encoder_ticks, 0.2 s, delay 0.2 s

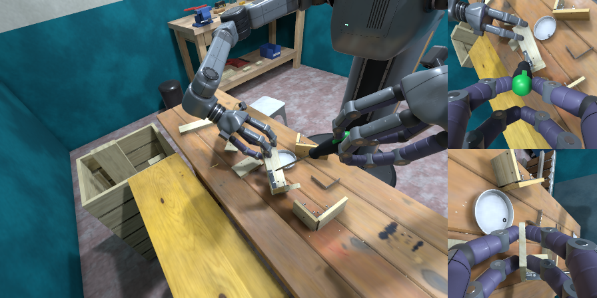R joints 79 27 -86 73 134 -77 -74, 620 62 843, -43 67 -60, -16 60 78, 1, tips 22 -10 175, 22 10 175, -22 10 175, -22 -10 175. L joints 86 78 -80 93 -59 74 148, 634 294 1023, 24 -57 -79, -65 51 -57, 19, tips 22 19 175, 22 -20 175, -22 -8 175, -22 4 175. Torso joints 545. Camera 930 412 1304, -31 -66 -68, -82 55 -17
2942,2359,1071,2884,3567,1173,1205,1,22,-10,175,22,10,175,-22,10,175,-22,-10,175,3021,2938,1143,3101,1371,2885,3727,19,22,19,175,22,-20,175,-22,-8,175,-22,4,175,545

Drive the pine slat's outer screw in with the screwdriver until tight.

2941,2359,1071,2884,3567,1174,1203,0,22,16,161,22,-26,153,-22,-25,153,-22,26,153,3019,2932,1136,3097,1374,2883,3724,4,22,-6,163,22,16,157,-22,27,153,-22,-31,152,546
